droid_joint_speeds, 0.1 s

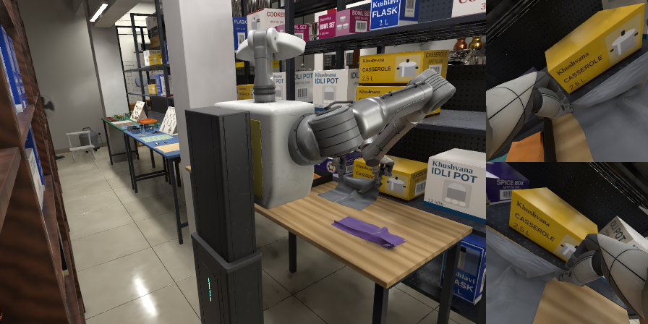R joints 102 26 -123 99 43 -49 127, 690 35 102, 5 5 -100, 100 0 5, 0, tips 17 41 136, 19 53 135, 7 49 68, -11 47 60. L joints 60 64 -83 110 30 -52 85, 684 253 83, 5 -5 -100, -100 0 -5, 0, tips 19 -53 133, 17 -66 135, 7 -49 67, -11 -47 60. Torso joints 732. Base. Camera -484 -735 597, 50 82 -28, 84 -54 -6

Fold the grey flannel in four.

[0.09, 0.05, 0.04, 0.11, 0.14, -0.01, -0.06, 1.00, 0.000, 0.000, 0.000, 0.000, 0.000, 0.000, 0.000, 0.000, 0.000, 0.000, 0.000, 0.000, 0.07, 0.09, 0.01, 0.12, 0.16, -0.06, -0.06, 1.00, 0.000, 0.000, 0.000, 0.000, 0.000, 0.000, 0.000, 0.000, 0.000, 0.000, 0.000, 0.000, -0.001, 0.000, 0.000, 0.00]
